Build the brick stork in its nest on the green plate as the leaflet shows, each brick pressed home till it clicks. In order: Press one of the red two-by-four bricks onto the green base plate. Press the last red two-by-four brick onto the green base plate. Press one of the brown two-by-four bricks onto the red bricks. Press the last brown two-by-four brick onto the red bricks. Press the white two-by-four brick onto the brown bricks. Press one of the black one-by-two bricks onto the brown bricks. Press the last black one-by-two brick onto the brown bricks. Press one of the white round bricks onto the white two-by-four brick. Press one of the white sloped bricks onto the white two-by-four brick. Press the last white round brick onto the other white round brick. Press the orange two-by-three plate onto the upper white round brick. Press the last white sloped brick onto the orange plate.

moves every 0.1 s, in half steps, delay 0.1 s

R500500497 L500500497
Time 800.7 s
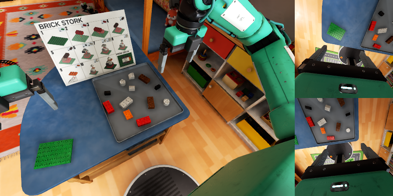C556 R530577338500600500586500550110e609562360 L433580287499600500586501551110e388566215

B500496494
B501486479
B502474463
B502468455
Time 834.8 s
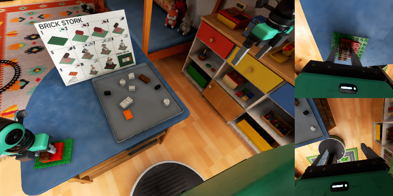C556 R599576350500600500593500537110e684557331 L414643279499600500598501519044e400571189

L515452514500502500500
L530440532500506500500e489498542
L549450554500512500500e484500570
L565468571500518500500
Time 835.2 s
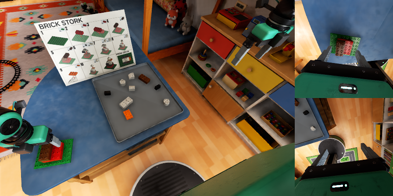C556 R599576350500600500593500537110e684557331 L418632284500600500599500516080e399571192

L573486578500520500500
L573494580500518500500
L573500580500518500500
L573504580500518500500
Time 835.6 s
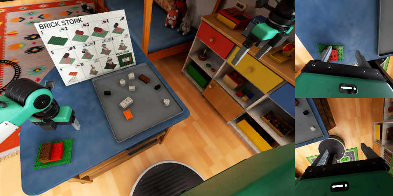C556 R599577350500600500593500537110e684557331 L431630299499600500600501504080e397573213

L573506580502518501500e515512613
L576506580502520501500e519506609
L576504580500520500500
L573504580500518500500
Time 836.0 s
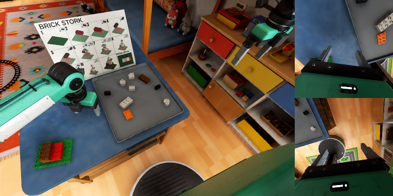C556 R599577350500600500593500537110e684557331 L449631319499600500599501487080e400575238

L573504580503518499500
L573504580503518499500
L572504579502518501500
L573504580502520501500e558506595
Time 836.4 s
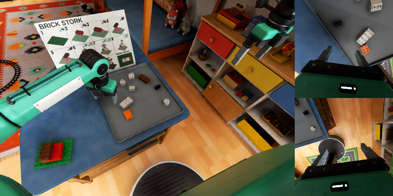C556 R599576350500600500593500537110e684557331 L465632337499600500597501474080e408577260

L572504579502520501500e560504587
L573504578500518500500e565506582
L573506578500518500500e572504582
L572506579503518499500
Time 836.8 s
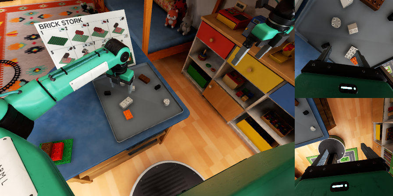C556 R599577350500600500593500537110e684556331 L480633354499600500592500460080e421578280

L573504580503520499500
L572506579502520501500
L571508577502518501500
L567510572502516501500
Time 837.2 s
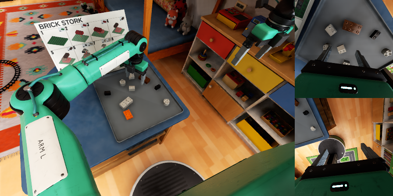C556 R599577350500600500593500537110e684557331 L495635372499600500585501447080e439578295

L557514561503516499500e584504547
L543520546503512499500e565504531
L522520525502506501500
L507520509
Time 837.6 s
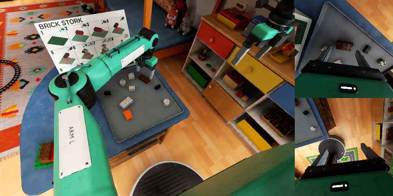C556 R599577350500600500593500537110e683556331 L507638384500600500579501439080e456579305

L500512500
hold
hold
hold
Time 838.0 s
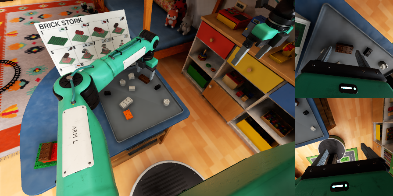C556 R599577350500600500593500537110e683556331 L507641385499600501579501439080e458580306

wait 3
L499508495
L499516490501502498500
L500524493
L499528497
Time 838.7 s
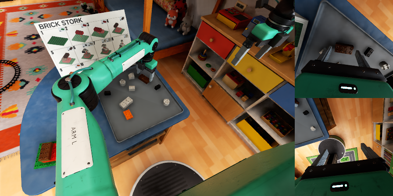C556 R599577350500600500593500537110e683556331 L506643384500600501579501438080e457581305

L501524498
L502514497
L503504499
L503500499
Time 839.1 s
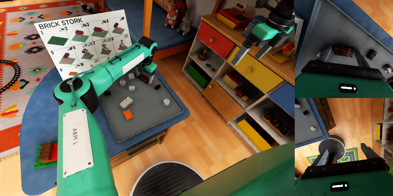C556 R599577350500600500593500537110e683556331 L506647384500600501579501438080e457584305

hold
hold
L501498498500500500472
hold
hold
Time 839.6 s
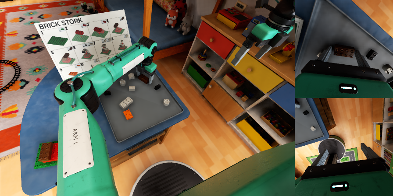C556 R599577350500600500593500537110e683556331 L506648384500600501579501438070e457584305

L501500498
hold
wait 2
L503486499
L500470496
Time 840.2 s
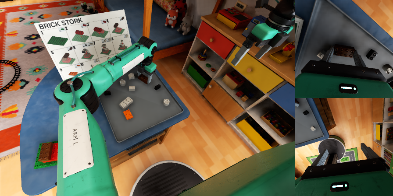C556 R599577350500600500593500537110e683556331 L506647384500600501579500438063e457584305

L487452478502502501500
L469446458500506500500
L451454437500512500500e428480465
L439468422497514501500e417484451
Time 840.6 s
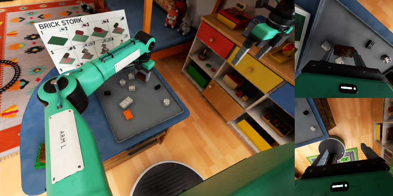C556 R599577350500600500593500537110e683556331 L501638378500600502577501436063e450580302

L434482415497516501500e413490439
L435490413497518501500
L435492413497518501500
L432494414498518499500
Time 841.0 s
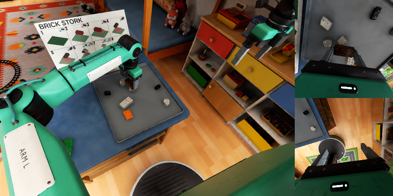C556 R599577350500600500593500537110e684556331 L487634360500600502568501427063e431577289

L432496414500518500500
L432496411499518502500
L433496412497516501500e441496414
L432496411497516501500e444490409
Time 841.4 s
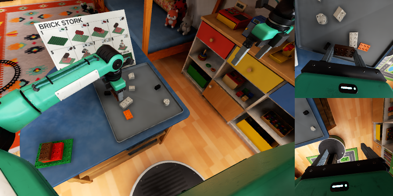C556 R599577350500600500593500537110e684557331 L472633341500600502558502418063e415577271

L431496413497518501500
L432496414497518501500
L432496414500518500500
L433496412500518500500
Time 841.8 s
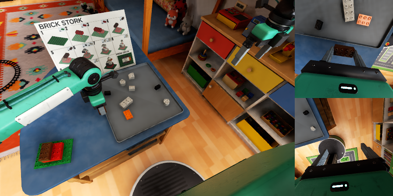C556 R599577350500600500593500537110e684557331 L456632323500600501547501412063e403575250

L433496412499516502500
L432496414499516502500
L434496415497518501500e489484393
L434496415497518501500
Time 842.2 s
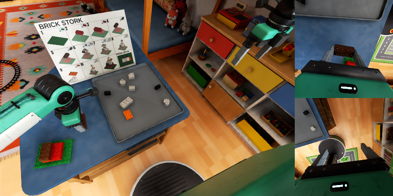C556 R599577350500600500593500537110e684557331 L441632304500600501535501406063e397574225

L434498415499516502500
L437502419500516500500
L447506432500514500500
L460514449499510502500
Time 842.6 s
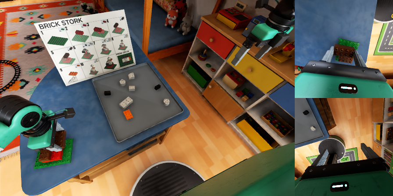C556 R599577350500600500593500537110e684556331 L427632286500600501523501403063e398570200

L480518472499506502500
L494518490
L501512498
hold
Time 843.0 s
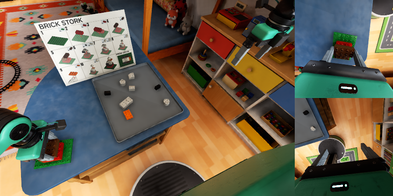C556 R599577350500600500593500537110e684556331 L423635281500600501519501402063e399570191

hold
hold
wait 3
L501508498
L499518497
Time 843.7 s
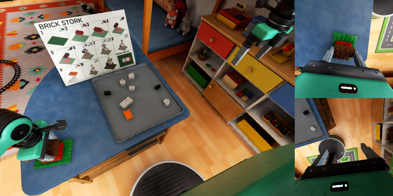C556 R599577350500600500593500537110e684556331 L423636281500600501519501402063e399570191

L498522499499498497500
L497518498
L498512499500500500500
L501508498
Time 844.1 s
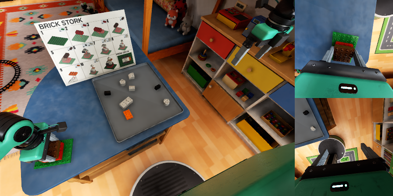C556 R599577350500600500593500537110e684556331 L422641281501600500520500402063e399570192

L503506499
L503508499
L503510499
L501518498
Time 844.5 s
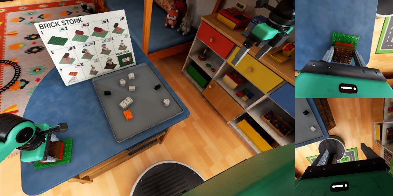C556 R599576350500600500593500537110e684556331 L422642281501600500520500402063e399571192

L501524498
L501526498
L501524498
L501522498
L501512498
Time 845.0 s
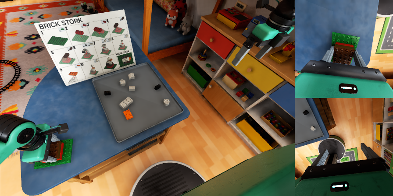C556 R599577350500600500593500537110e684556331 L422643281501600500520500402063e399571192

L501502498
L501500498
hold
L504500498
hold
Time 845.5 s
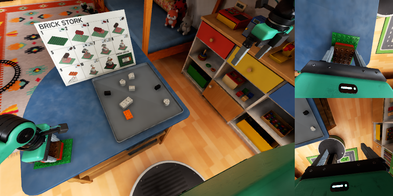C556 R598577350500600500593500537110e684556331 L422643281501600500520500402063e399571192

L504500498500500500514
L503500499500500500513
hold
hold
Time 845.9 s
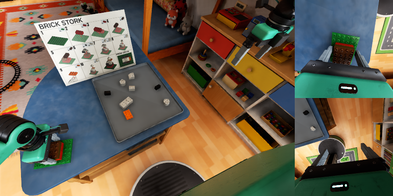C556 R599576350500600500593500537110e684556331 L422643281501600500520500402076e399571192

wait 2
L503484499
L506468501
L519450516500496500500
L536442533500490500500
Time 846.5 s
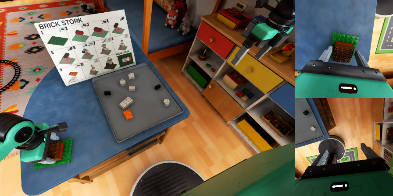C556 R599576350500600500593500537110e684556331 L422640281501600500520500402076e399571191

L558454555500484500500
L575474570500480500500e486504606
L582492578500476500500
L582502578500476500500
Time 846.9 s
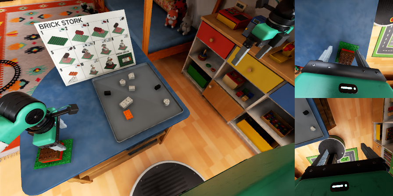C556 R599577350500600500593500537110e684557331 L433631292501600501530500405076e397571206

L584508578500476500500
L584510578502476501500
L583510577502476501500
L583510577501476498500e531512613
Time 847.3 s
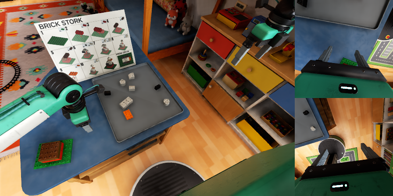C556 R599576350500600500593500537110e684557331 L451632309500600501548501412076e398574233

L583510577501476498500
L583510577502476501500
L580512573502476501500
L577514571500476500500
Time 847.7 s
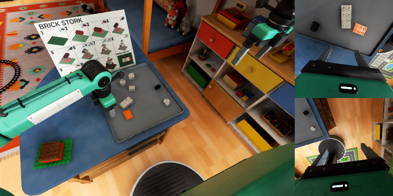C556 R599577350500600500593500537110e684557331 L468634326500600501563501422076e407577257

L567518560501480498500e550516576
L550520546503484499500e538512553
L527522525
L510520506
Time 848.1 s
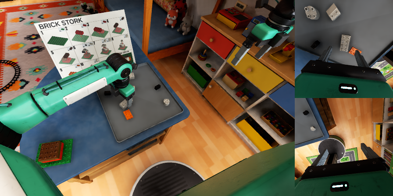C556 R599577351500600500593500537110e684556331 L481638339500600500573500432076e417580274

L503512499
hold
hold
hold
hold
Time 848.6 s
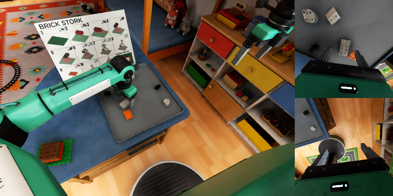C556 R599577350500600500593500537110e684556331 L483641341500600501575501433076e418581275

hold
L504508500499500502468
L506516501
L504524500
L503524499
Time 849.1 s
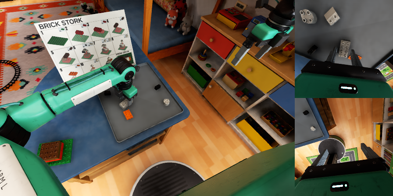C556 R599577350500600500593500537110e684556331 L484644341499600501575501433044e419582275

L504520498
L504512498
L501506498
hold
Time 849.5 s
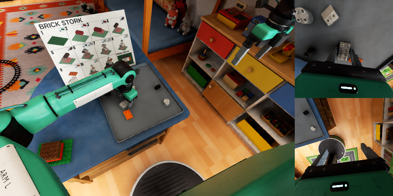C556 R599577350500600500593500537110e684556331 L484648341499600501575501433044e419585275

hold
L503498499
L503498499500500500476
hold
hold
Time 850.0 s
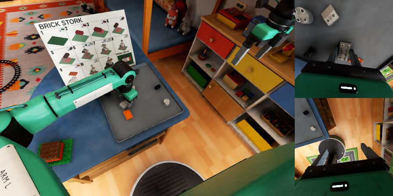C556 R599577350500600500593500537110e684556331 L484648341500600501575501433031e419585275

hold
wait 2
L501486498
L499472497
L488454486500502500500
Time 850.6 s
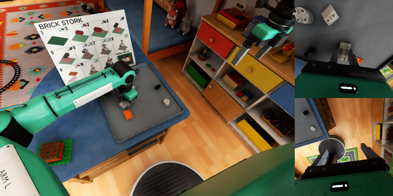C556 R599577350500600500593500537110e684556331 L484647341499600501575501433031e419584275

L472444469500508500500
L449450449500514500500
L435462436500518500500e452474428
L428474430499520502500e450478415
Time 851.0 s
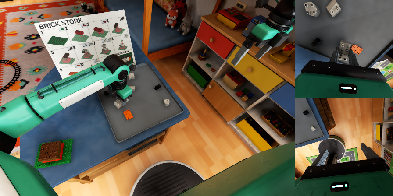C556 R599577350500600500593500537110e684556331 L477636335500600501571501429031e413579268

L426482429497522501500e453482407
L424488428497522501500
L424488428499522502500
L424488428500520500500
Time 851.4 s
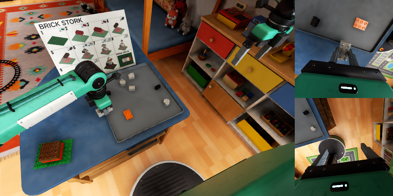C556 R599577350500600500593500537110e684557331 L461632320500600501559501419031e402575247

L424490428500520500500
L426490429499522502500
L424490428499522502500
L424490428499520502500
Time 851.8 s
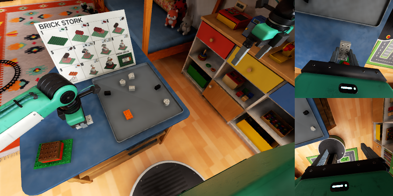C556 R599576350500600500593500537110e684557331 L444630304500600501545501411031e397573223

L424492428499520502500
L426496429500522500500
L430504433500520500500
L445514447499516502500
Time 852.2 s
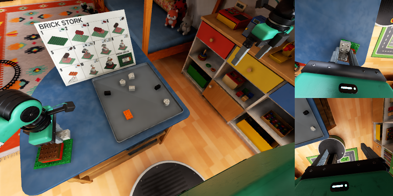C556 R599577350500600500593500537110e684557331 L427629288500600501530501404031e398571200

L462524462499514502500
L482526480
L495520492
L502510501
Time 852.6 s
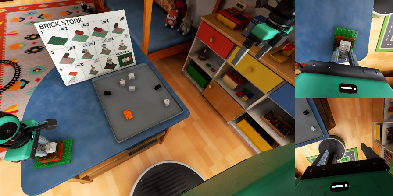C556 R599577350500600500593500537110e684557331 L418633280500600501520501402031e400570188

L503502502500500500500
L503498499
hold
hold
hold
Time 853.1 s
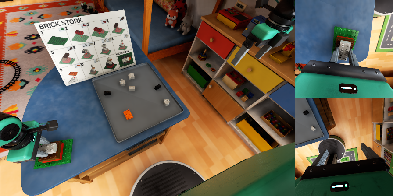C556 R599577350500600500593500537110e684557331 L418635280500600501520501402031e400570189

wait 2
L503502499
L503506499498500499500
L503506499
L503506499
L503506499
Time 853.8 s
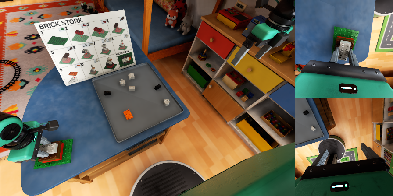C556 R599577350500600500593500537110e684557331 L418636280500600500520500402031e400570189

L501508498
L501510498
L501516498
L501522498
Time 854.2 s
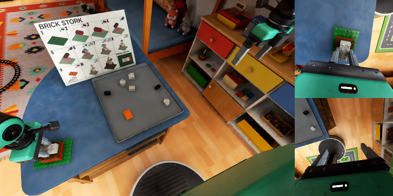C556 R599576350500600500593500537110e684557331 L418637280500600500520500402031e400570189

L501526498
L501524498
L501520498
L501512498
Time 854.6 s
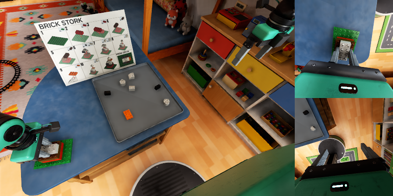C556 R599577350500600500593500537110e684557331 L418638280500600500520500402031e400570189

L501502498
L501500498
hold
L504500498
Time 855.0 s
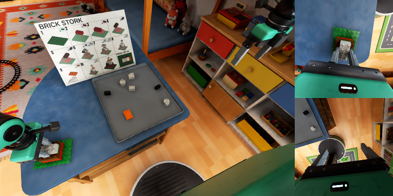C556 R598577350500600500593500537110e683557331 L418638280500600500520500402031e400571189

hold
hold
L503500499500500500514
L503500499500500500513
hold
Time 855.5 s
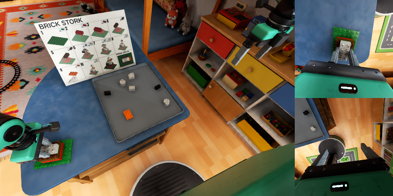C556 R599576350500600500593500537110e684557331 L418638280500600500520500402043e400570189

hold
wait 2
L501486498500500500504
L503470502
L516452512500494500500
